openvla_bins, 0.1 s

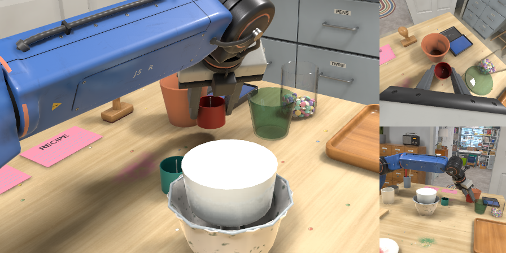R 36 -31 963, -6 44 90, 99 -12 13, 49. Camera 1332, -4 -89 -46

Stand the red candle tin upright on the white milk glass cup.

128 116 115 128 128 128 86
